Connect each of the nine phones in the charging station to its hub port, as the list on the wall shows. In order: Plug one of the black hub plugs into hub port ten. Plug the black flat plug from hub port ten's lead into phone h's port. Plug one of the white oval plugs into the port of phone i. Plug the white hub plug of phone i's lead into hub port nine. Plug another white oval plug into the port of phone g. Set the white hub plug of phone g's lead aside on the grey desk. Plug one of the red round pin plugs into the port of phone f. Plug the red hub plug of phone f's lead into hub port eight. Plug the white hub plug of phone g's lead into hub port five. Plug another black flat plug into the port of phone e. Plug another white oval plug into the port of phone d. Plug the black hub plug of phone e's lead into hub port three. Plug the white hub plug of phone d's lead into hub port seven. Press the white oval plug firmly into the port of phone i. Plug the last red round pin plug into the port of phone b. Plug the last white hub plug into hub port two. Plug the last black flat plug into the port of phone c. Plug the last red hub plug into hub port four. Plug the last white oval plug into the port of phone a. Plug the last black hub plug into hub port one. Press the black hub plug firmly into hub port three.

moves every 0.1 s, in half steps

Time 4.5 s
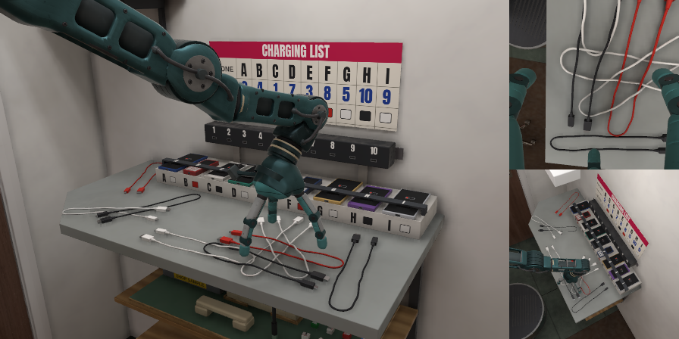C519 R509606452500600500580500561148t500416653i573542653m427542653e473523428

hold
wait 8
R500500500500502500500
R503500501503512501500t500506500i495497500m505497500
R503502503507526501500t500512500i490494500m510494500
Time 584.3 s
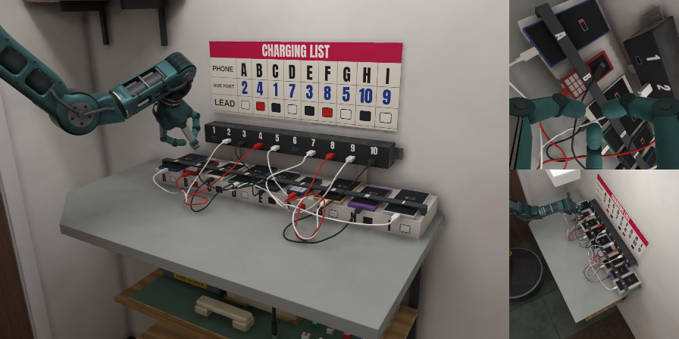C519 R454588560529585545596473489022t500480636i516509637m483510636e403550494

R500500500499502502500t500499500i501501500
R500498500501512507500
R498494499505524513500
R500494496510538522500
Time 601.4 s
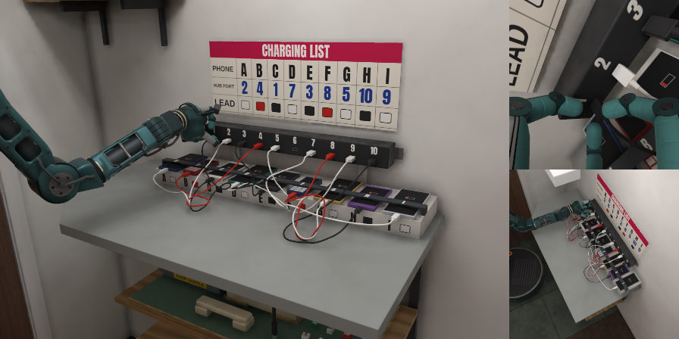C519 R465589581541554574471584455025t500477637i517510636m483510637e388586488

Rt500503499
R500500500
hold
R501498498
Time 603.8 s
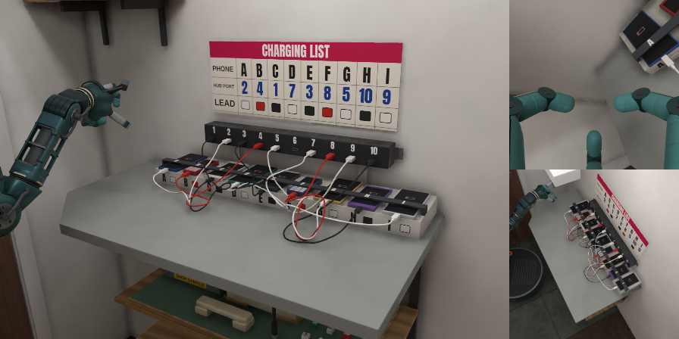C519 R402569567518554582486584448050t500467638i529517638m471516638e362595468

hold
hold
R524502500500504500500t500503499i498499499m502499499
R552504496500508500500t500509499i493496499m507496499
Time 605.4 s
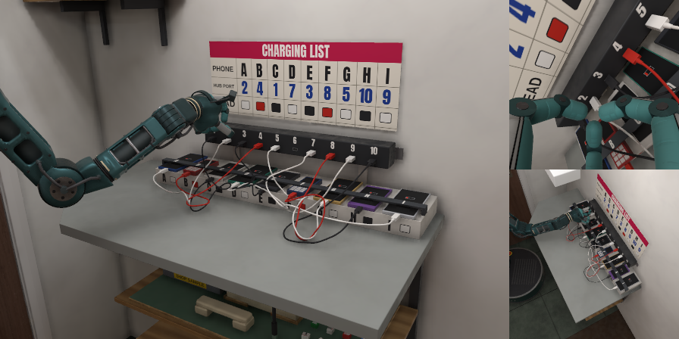C519 R480578560542554573473584453016t500482635i514508635m486508635e395585481

R551538507497510501500
R527534512497506503500
R509520510497504501500
R500508504
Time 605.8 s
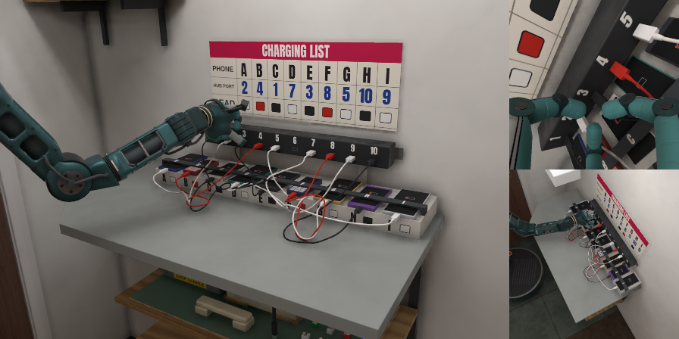C519 R485584562544556570470583453022t500481636i517510636m484509636e398583483

hold
hold
R505516504
R507530510
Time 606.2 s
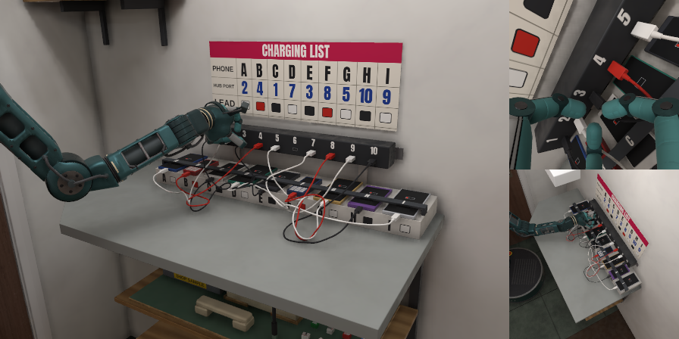C519 R486587562545556570470583453022t500481636i517510636m484509636e398583483

R508532512
R509524510
R506516507
R502510505
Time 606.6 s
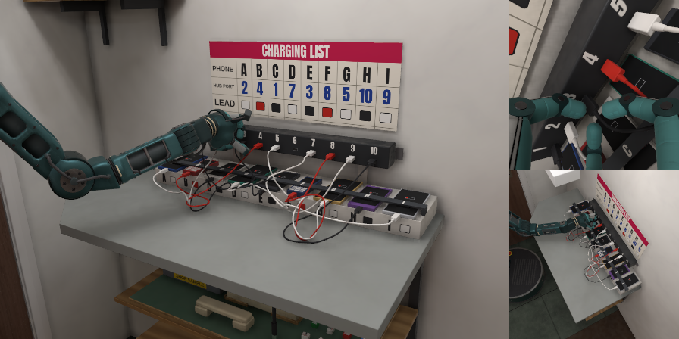C519 R487591564545556570470583453022t500481636i517510636m484509636e399582484

hold
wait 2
Rt500505500i496498500m504498500
hold
Rt500505500
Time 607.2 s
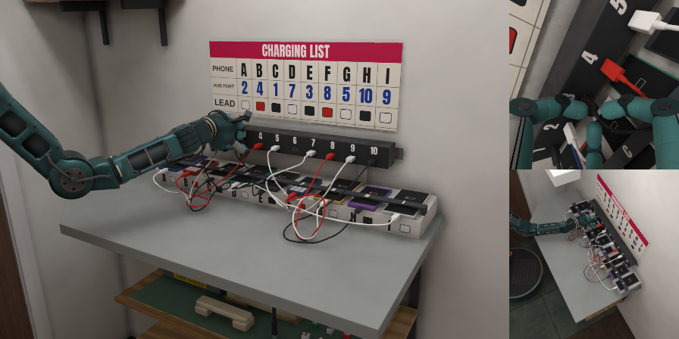C519 R487592565545556570470583453016t500484636i514508636m486508636e399582484

Rt500504500i496498500m504498500
Rt500504500i496498500m504498500
Rt500504500i496498500m504498500
Rt500504500i496498500m504498500
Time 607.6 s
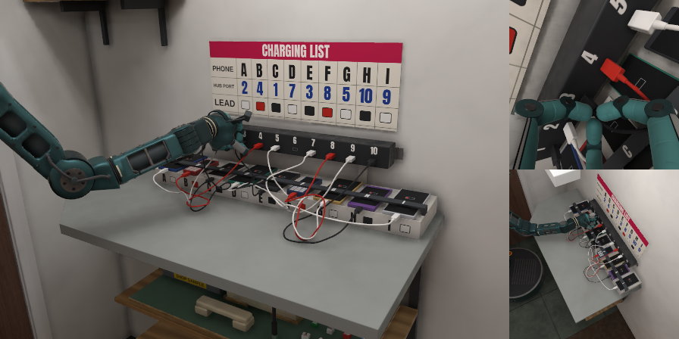C519 R487592565545556570470583453006t500489636i510506636m490506636e399582484

Rt500504500i496498500m504498500
Rt500504500i496498500m504498500
Rt500505500i496497500m504497500
Rt500505500i495497500m505497500
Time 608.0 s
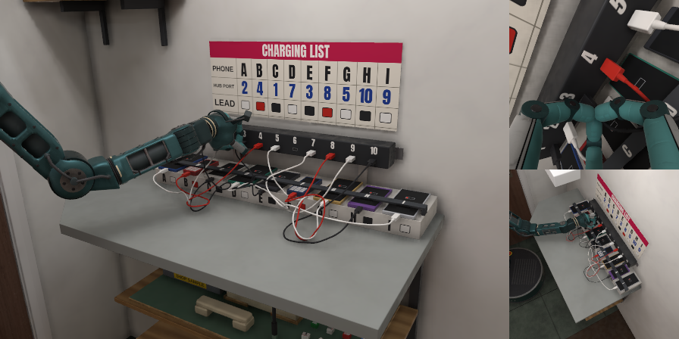C519 R487592564545556570470583453000t500493637i508505638m492505638e399582484

Rt500506499i494497499m506497499
Rt500506498i493496498m506496498
R503502503t500505496i494496495m506496495
Rt500511491i485492487m514492487
Rt500517485i479488479m521488479
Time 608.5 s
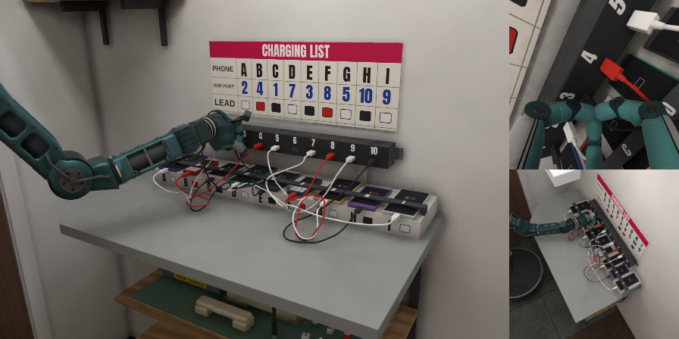C519 R487591564545556570470583453000t500494639i508504639m492504639e399582484

Rt500518484i477487476m523487476
Ri477487478m523487478
hold
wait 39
R502500505
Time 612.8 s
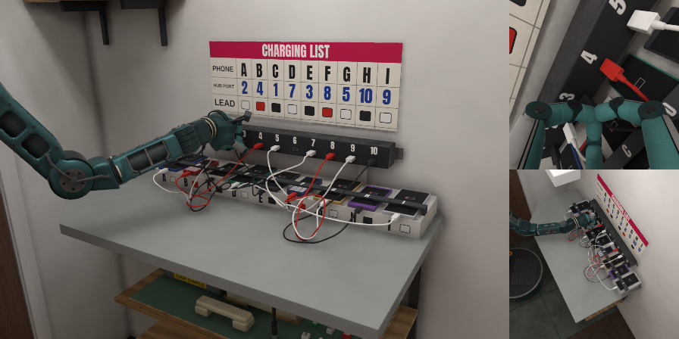C519 R487592564545556570470583453000t500496637i507504638m493504638e399582484

R503500508
R505500509
R506500511
R507500514
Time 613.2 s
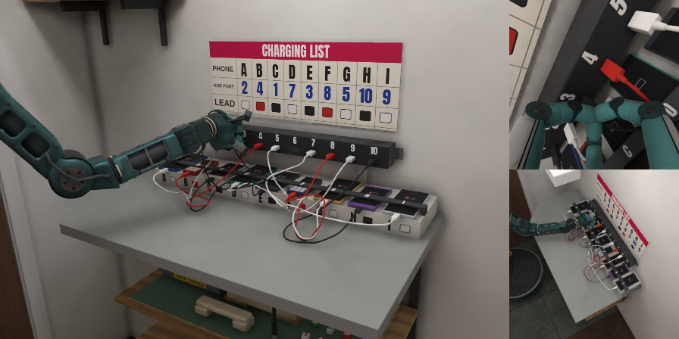C519 R487591565545556570470583453000t500496637i507504638m493504638e399582484

R509502515
R509502515t500516486
R511502516m522487479
hold
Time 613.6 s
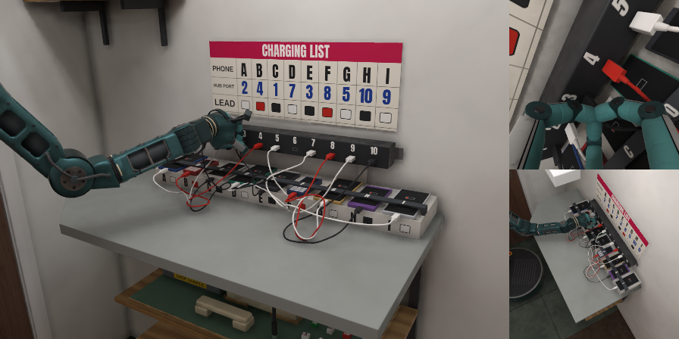C519 R488591565544556570470583453000t500496637i507504638m493504637e400581485

hold
hold
hold
hold
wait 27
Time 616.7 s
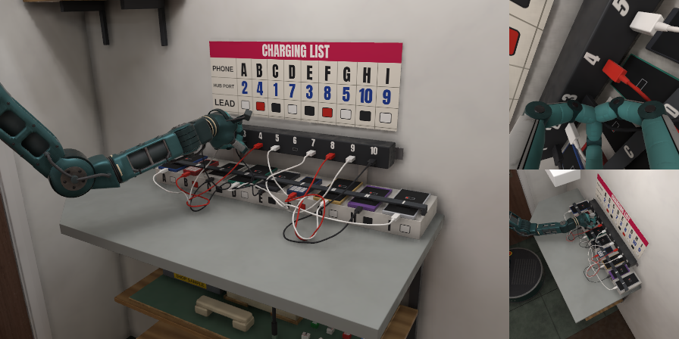C519 R488591565544556570470583453000t500496637i507504638m493504637e400581485

R510506517
hold
hold
hold
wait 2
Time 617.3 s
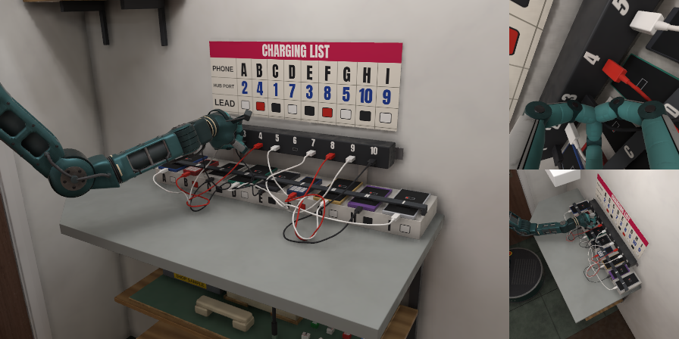C519 R487591565545556570470583453000t500496637i507504638m493504637e400581485

R506502507
R499500497i478487479
R498500495t500509491i485491486m515491486
R498498495t500496497i498499494m501499494
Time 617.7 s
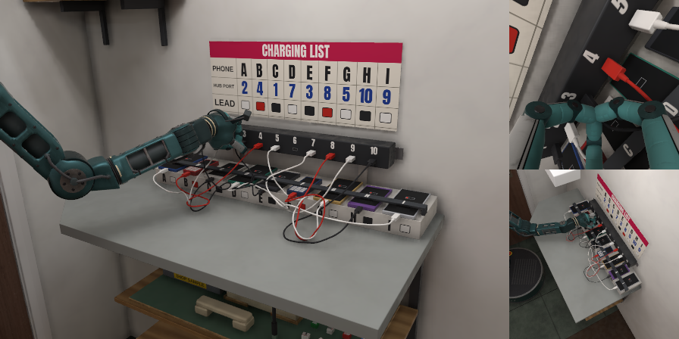C519 R487591565544556570470583453000t500495637i507504638m493504638e399582484

R498498495t500487501i508505499m491505499
R498498495t500486500i510506499m489506499
Ri511506500m489506501
Ri505503501m495503501
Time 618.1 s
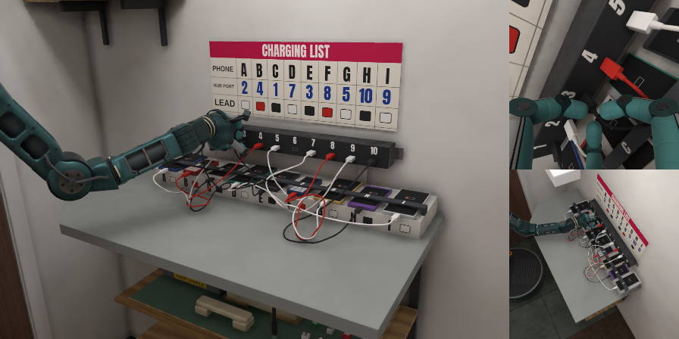C519 R487591564545556570470583453020t500482637i516509636m484509636e398583484

Rt500499500
Rm501500500
R500498500
R497490497
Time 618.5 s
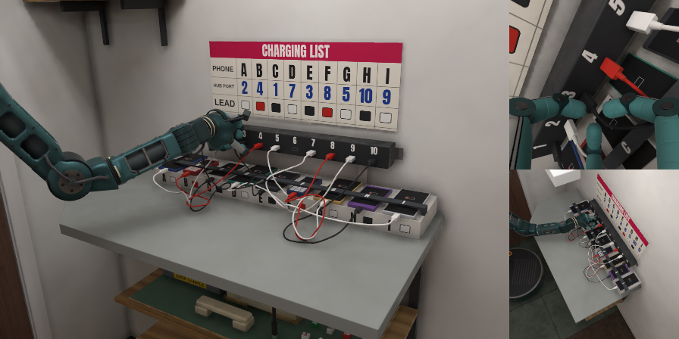C519 R487591564545556570470583453023t500481637i517510637m483510636e398583483

R494480493
R492472488
R493468486
R495478491
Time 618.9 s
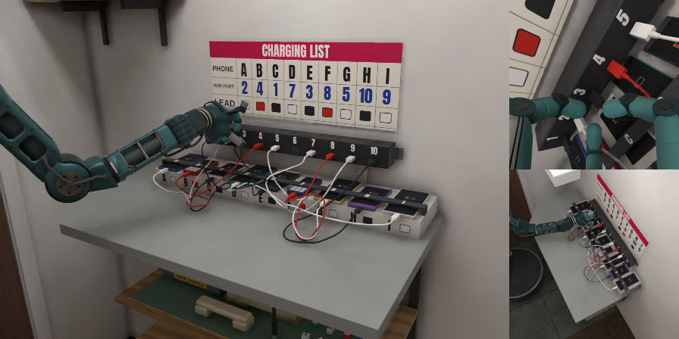C519 R485585561545556570470583453023t500481637i517510637m483510636e398583483

hold
hold
hold
hold
R489480491501498498500t500497500i502501500m498501500
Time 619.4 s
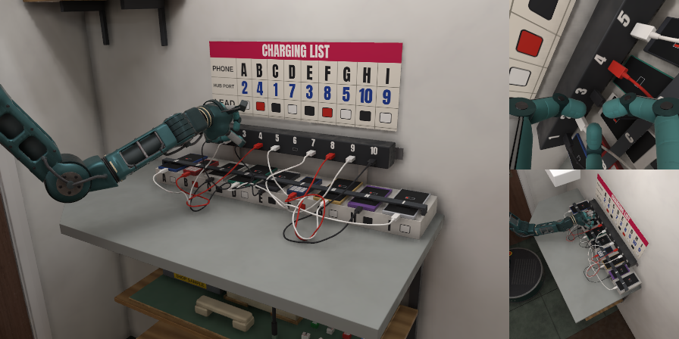C519 R485584561544556570470583453023t500481637i517510637m483510636e398583482

R473462482503496497500t500491500i507504500m493504500
R441454485503492497500t500487501i511507501m488507502
R411456494503488499500t500489501
R388470506502486501500
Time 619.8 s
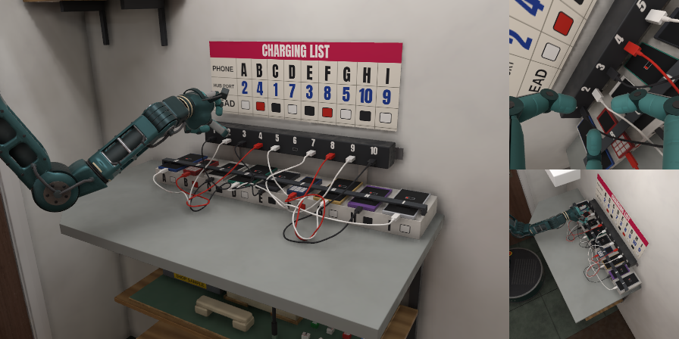C519 R470574558541554574474584453047t500468637i527516638m473516638e392587479

R377484516502486501500
R375490522499486502500
R373490521499486502500
R374490519501486503500
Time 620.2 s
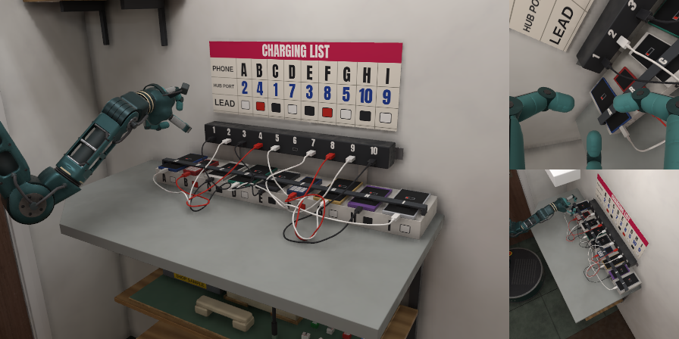C519 R443572563533554577479584451050t500466638i528516638m471517638e378592476

R376492518501486503500
R376492518501484503500
R377494516501484503500
R391494514498486504500
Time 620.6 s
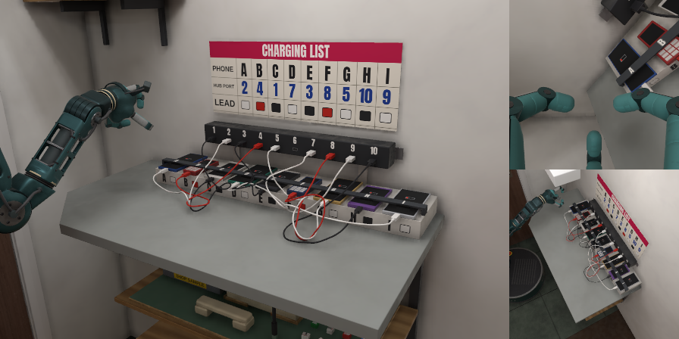C519 R416571566524554581482584449050t500466638i529516638m471517638e367595471

R408494510499488502500
R431496509501490503500
R451496507501492503500
R474498504
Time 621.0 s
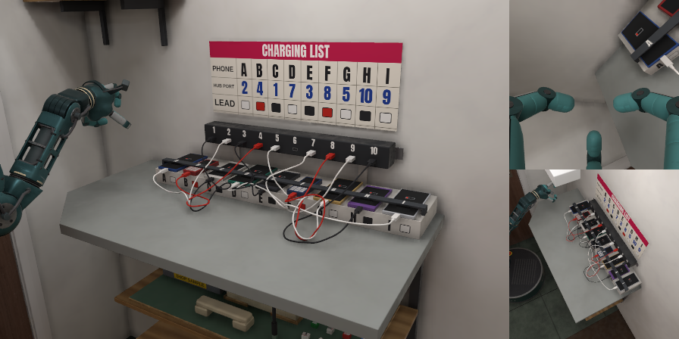C519 R402570568519554582484584448050t500466638i529516638m471517638e363595468

R493500501
R500500500500498500500
hold
hold
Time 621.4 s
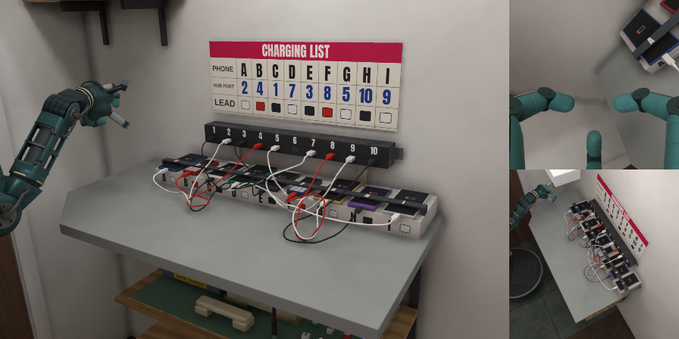C519 R401570568518555582485584447050t500466638i529516638m471517638e362595468

hold
hold
hold
hold
